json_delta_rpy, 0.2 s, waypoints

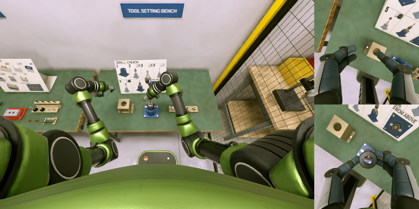R 500 49 1128, 30 24 -92, 64 -77 0, 33, tips 0 -23 144, 12 26 146, -12 28 146. L 522 340 1137, 32 11 -94, 34 -94 0, 47, tips 0 33 146, 12 -31 146, -12 -31 147. Base. Head 0 63. Camera 97 2 1809, 45 0 -89, 0 -100 0

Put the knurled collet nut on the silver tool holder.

{"right": {"position": {"x": -1.3, "y": 1.2, "z": -7.5}, "rotation": {"roll": 0.3, "pitch": 0.1, "yaw": 0.4}, "grip": 0.14, "thumb": {"thumb_x": 0.0, "thumb_y": 22.2, "thumb_z": -8.4}, "index": {"index_x": 0.0, "index_y": -22.4, "index_z": -7.4}, "middle": {"middle_x": 0.0, "middle_y": -15.2, "middle_z": -4.2}}, "left": {"position": {"x": 0.0, "y": -0.4, "z": 0.1}, "thumb": {"thumb_x": 0.0, "thumb_y": 0.1, "thumb_z": 0.0}, "index": {"index_x": 0.0, "index_y": 0.5, "index_z": -0.1}, "middle": {"middle_x": 0.0, "middle_y": -0.6, "middle_z": 0.0}}}
